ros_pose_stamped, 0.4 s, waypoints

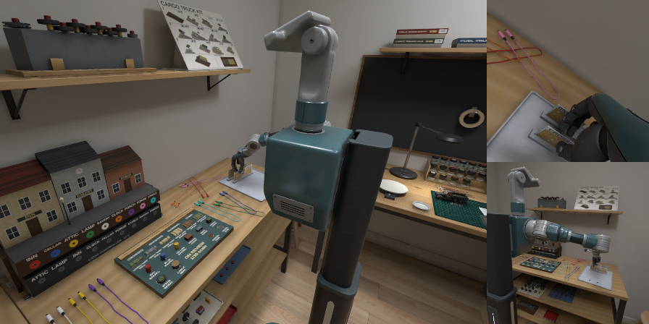R 561 -473 73, 0 0 -100, 99 -14 0, 13, tips 15 33 125, 24 61 126, 6 61 125, -10 40 66, -21 39 60. Base. Camera -114 581 680, 48 -78 -40, -85 -53 2
pose: {position: {x: 0.5609, y: -0.4729, z: 0.0725}, orientation: {x: 0.756, y: 0.654, z: -0.001, w: 0.001}}
gripper: {position: 0.0131}
thumb: {thumb_x: 0.0151, thumb_y: 0.0327, thumb_z: 0.1245}
index: {index_x: 0.0241, index_y: 0.0607, index_z: 0.1255}
middle: {middle_x: 0.0064, middle_y: 0.0610, middle_z: 0.1254}
ring: {ring_x: -0.0098, ring_y: 0.0402, ring_z: 0.0660}
little: {little_x: -0.0215, little_y: 0.0392, little_z: 0.0598}
base: {forward: 0.0000, left: 0.0000, turn_left: 0.000}

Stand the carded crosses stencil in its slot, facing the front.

pose: {position: {x: 0.5605, y: -0.4730, z: 0.0662}, orientation: {x: 0.757, y: 0.654, z: 0.000, w: 0.001}}
thumb: {thumb_x: 0.0150, thumb_y: 0.0327, thumb_z: 0.1248}
index: {index_x: 0.0236, index_y: 0.0615, index_z: 0.1256}
middle: {middle_x: 0.0064, middle_y: 0.0606, middle_z: 0.1258}
ring: {ring_x: -0.0098, ring_y: 0.0402, ring_z: 0.0668}
little: {little_x: -0.0212, little_y: 0.0390, little_z: 0.0602}
base: {forward: 0.0001, left: -0.0001, turn_left: 0.000}
